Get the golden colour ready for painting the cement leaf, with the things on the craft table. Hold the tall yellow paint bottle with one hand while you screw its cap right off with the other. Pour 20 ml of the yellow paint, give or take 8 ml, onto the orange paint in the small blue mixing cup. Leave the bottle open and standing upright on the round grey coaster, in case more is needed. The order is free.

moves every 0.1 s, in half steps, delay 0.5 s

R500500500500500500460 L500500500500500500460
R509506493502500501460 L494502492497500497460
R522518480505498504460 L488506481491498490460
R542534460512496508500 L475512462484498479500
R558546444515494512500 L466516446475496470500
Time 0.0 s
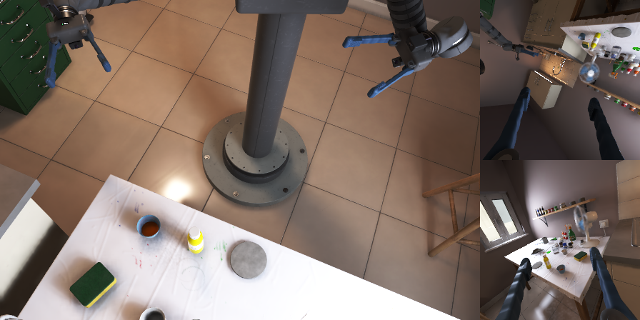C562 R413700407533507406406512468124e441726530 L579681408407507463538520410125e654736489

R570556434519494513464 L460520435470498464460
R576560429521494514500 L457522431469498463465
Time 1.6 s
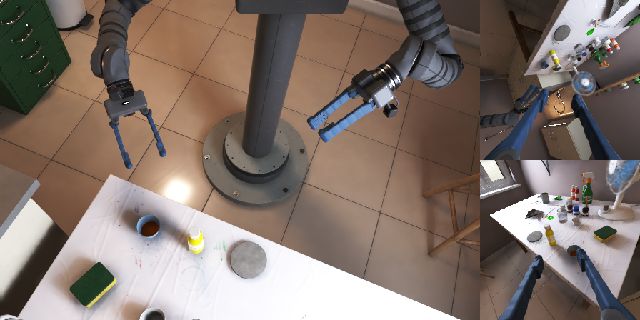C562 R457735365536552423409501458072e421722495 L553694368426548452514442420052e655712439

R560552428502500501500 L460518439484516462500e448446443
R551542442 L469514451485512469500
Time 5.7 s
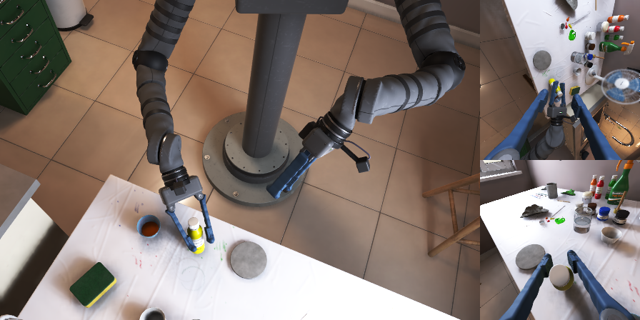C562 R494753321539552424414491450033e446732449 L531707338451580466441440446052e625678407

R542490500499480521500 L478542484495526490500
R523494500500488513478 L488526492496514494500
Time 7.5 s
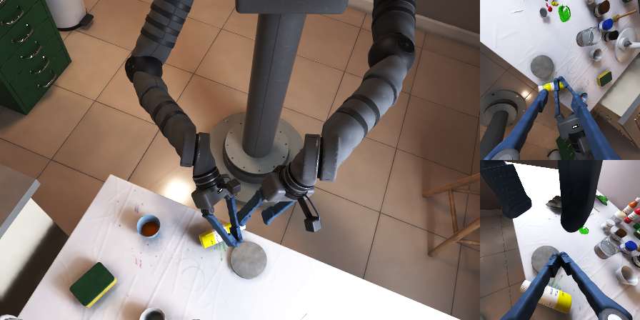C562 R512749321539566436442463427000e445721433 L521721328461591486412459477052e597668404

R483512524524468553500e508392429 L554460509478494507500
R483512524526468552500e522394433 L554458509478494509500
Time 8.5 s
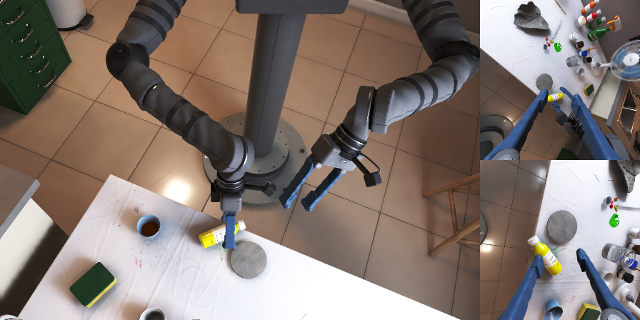C562 R507754331497595468512469406072e448683407 L544703331455577455418444487052e639674411

hold
hold
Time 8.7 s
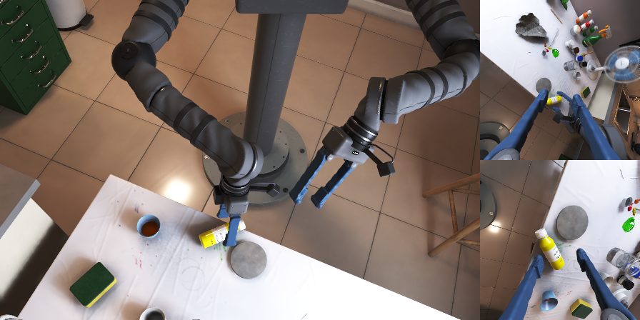C562 R506755333488597478527482405072e454679403 L549699332454572449420441489052e645675413

R500500500
hold
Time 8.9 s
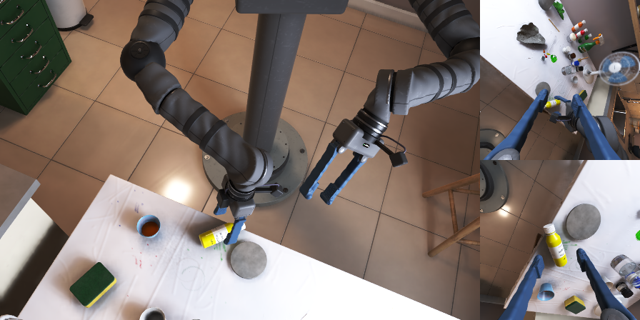C562 R505755335480597485537494407072e459676401 L553696332453568444421439492052e650675416

R500506500500500500489
R493534495
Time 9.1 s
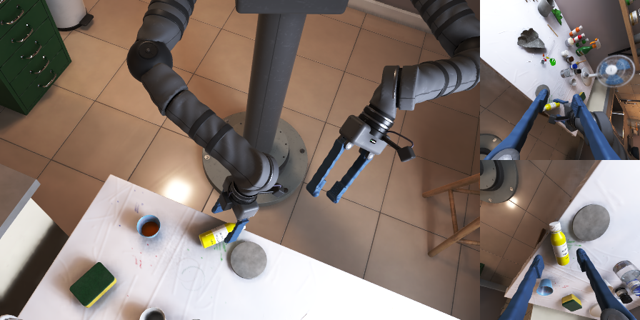C562 R504755336477597489541500409072e461675400 L555695332454567442421439492052e651676416

R486564493500498500500
R483576490
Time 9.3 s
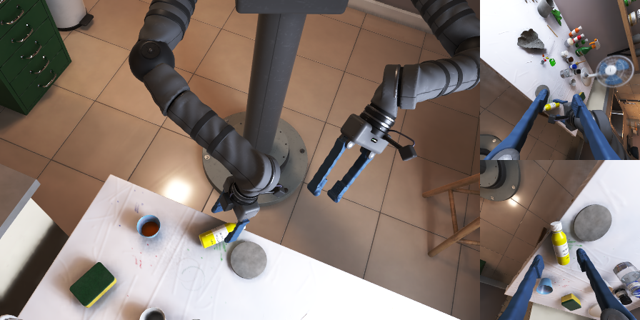C562 R504755336476597490541500409072e461675400 L555695332453567442421439492052e651676416

R486568491
R490552492498498499500
R491538495
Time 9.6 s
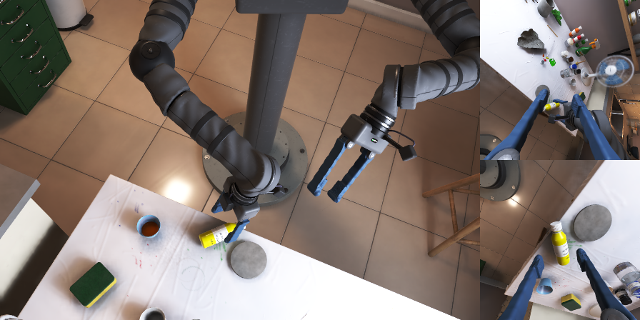C562 R504757336476597490541500409072e462676400 L555695332453567442421439492052e651676416

R494522498498498499500
R498510499
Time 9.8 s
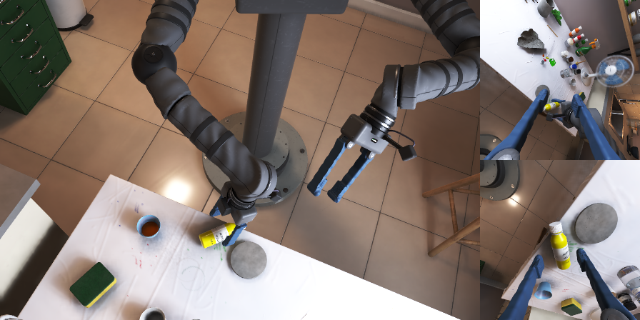C562 R502764335476597490542501409063e463680400 L555695332453567442421439492052e651676416

hold
R500500500500500500460
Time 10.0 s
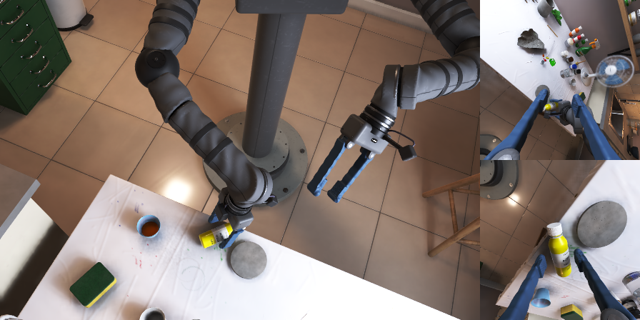C562 R502770334476597490542501409061e464683401 L555695332454567442421439492052e651676416

R500500500500500500460
R500500500500500500460
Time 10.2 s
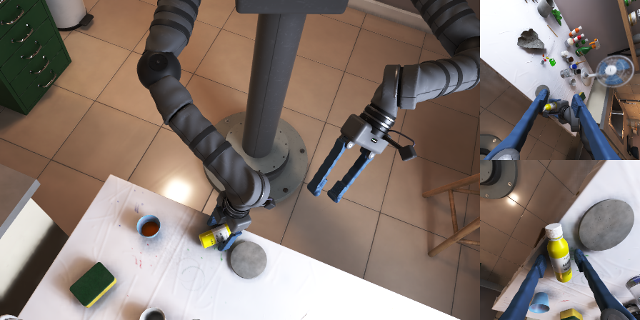C562 R501772334476597489542500409061e464684401 L555695332453567442421439492052e651675416

hold
hold
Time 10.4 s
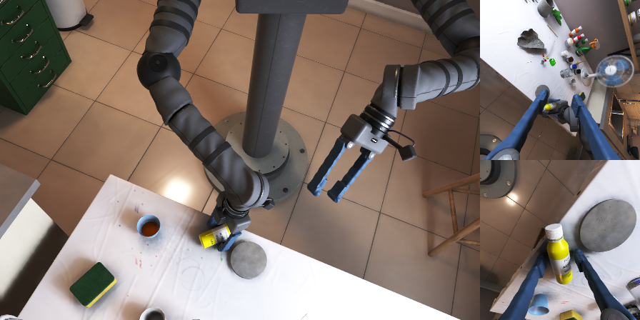C562 R501772334477597489543500410061e464684401 L555695332453567442421439492052e651676416

R500500500500500500460
R500500500500500500490
R500500500500500500490
R500500500500500500490
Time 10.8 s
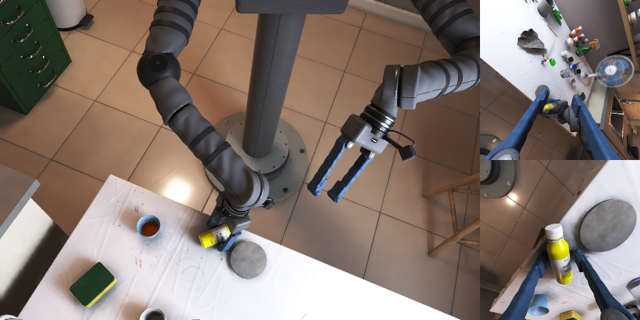C562 R501772334477597489543500410058e464684401 L555695332453567442421439492052e651676416

hold
hold
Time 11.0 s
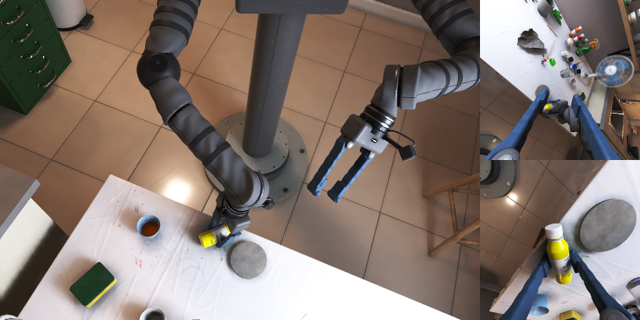C562 R501772334477597489543500410036e464684401 L555695332453567442421439492052e651676416

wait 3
R500484500 L492504499503502499500
R500464500 L481508500505502498500
R501438498 L468514499510504495500
R501426498499500497500e478464496 L458518498515506495500
R504436495492504487500e454480509 L455520497517508493500
R506458494482508474500 L452520498517508493500
